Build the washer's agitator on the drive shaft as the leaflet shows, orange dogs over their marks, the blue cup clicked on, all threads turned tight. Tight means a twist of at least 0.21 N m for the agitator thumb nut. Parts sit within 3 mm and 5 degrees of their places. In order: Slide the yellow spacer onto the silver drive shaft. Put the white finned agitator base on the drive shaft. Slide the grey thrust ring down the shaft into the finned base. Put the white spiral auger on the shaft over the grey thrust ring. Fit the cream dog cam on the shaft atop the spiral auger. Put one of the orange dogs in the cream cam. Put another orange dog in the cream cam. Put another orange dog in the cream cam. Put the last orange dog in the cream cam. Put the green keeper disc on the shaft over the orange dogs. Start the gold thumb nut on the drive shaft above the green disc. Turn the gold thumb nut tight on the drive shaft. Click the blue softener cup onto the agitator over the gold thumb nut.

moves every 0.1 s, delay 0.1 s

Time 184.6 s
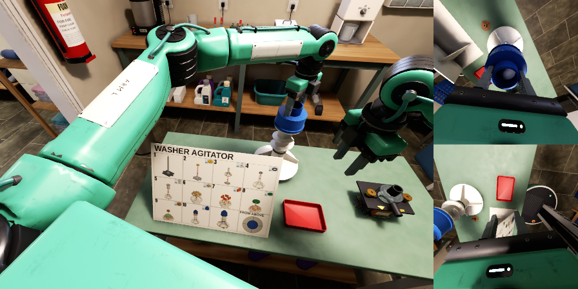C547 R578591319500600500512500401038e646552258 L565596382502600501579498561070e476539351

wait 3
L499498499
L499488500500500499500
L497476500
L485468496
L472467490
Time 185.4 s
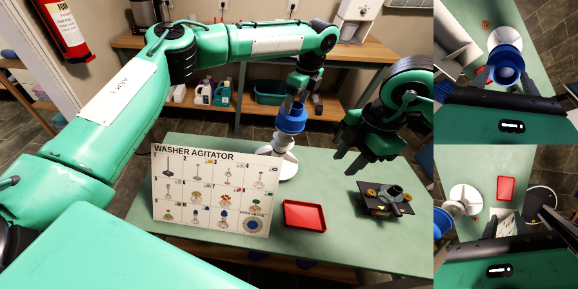C547 R578591319500600500512500401038e646552258 L564590382503600500579498561070e473535351

L458473485e458483507
L448482480e447485507
L446488480e446490505
L449490481
L461493484
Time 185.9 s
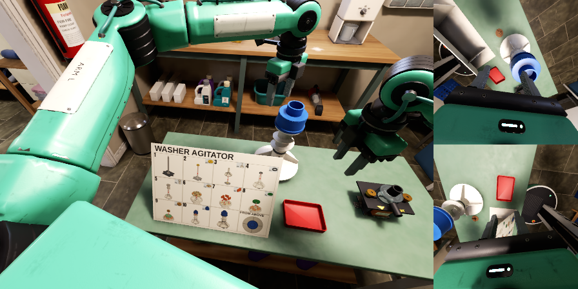C547 R578591319500600500512500401038e646552258 L542579373503600501579497561070e447528353

L472494488
L486497493
R500500499
hold
hold
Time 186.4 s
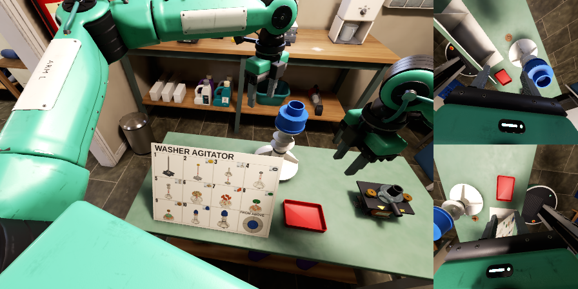C547 R578591319500600500512500401038e646552258 L532577369503600500579497561070e439527353

hold
hold
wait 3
L513500504500500501510
L527502509
L540504513
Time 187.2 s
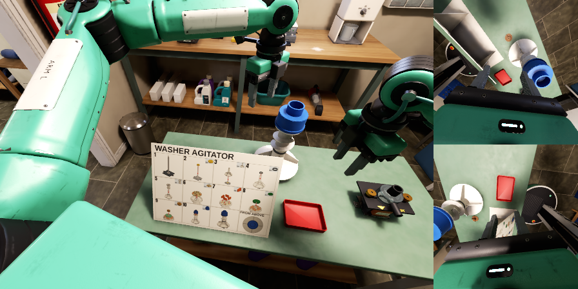C547 R579591319500600500512500401038e646552258 L536577371502600500579498561080e446528353

L545504515501500501500e551503496
L547504516501500501500e557504493
L546505516e558509491
L540514513500500500500e551514490
L531523510
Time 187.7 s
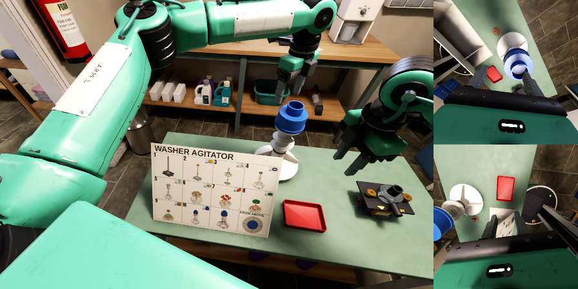C547 R578592319500600500512500401038e646552258 L559581379500600500579500561080e473531350

L517527506501500500500
L504529502
L498524500
L497518500
L498508499
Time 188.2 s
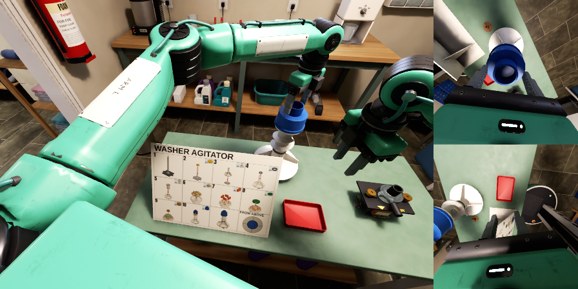C547 R578591319500600500512500401038e646552258 L566595382500600500579500561080e478539350

hold
hold
L499499499
L499499499500500500460
L499499499500500500460
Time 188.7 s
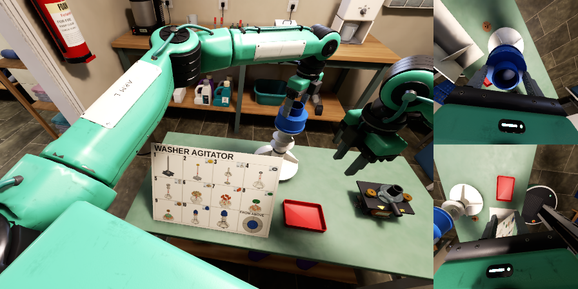C547 R578591319500600500512500401038e646552258 L566596382500600500579500561071e478539350

L499499499500500500460
L498499499500500500460
L498499499500500499490
L498499499500500500490
L499499499500500500490
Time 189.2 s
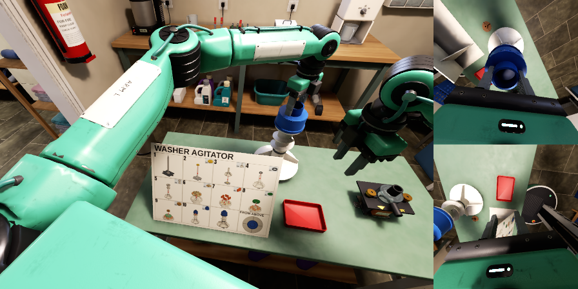C547 R578591319500600500512500401038e646552258 L566596382500600500579500561052e478539350

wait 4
L499497499
L499494499
L499492500
L498490499
L498488499
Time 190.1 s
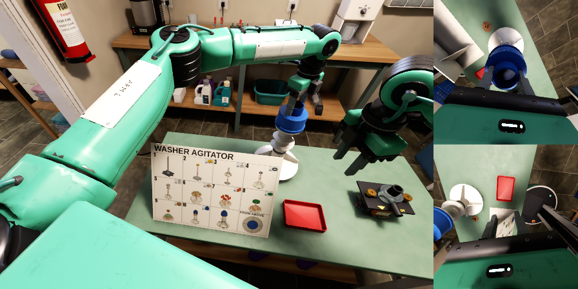C547 R578591319500600500512500401038e646552257 L566596381499600500579500561052e477539350

L498487499
L499494499
L499495500
L499494500
L498493499
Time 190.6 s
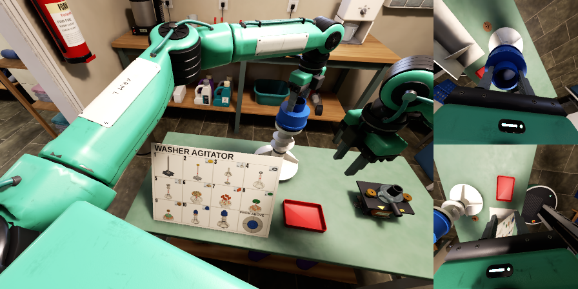C547 R578592319500600500512500401038e646552258 L566591382500600500579500561052e478537349

hold
hold
hold
L499492500
L499484500e505492496
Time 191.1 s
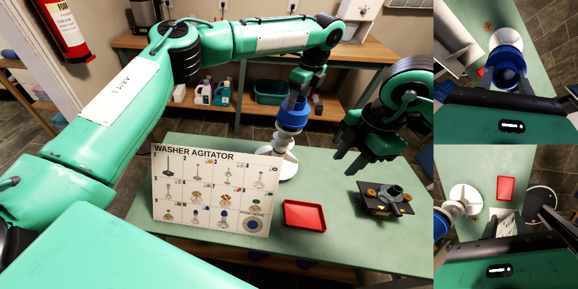C547 R578591319500600500512500401038e646552258 L566590382500600500579500561052e478536349

L498477499e505489496
L497474499e504489496
L492475501e499491498
L485479503e492492501
L477488505e483496505
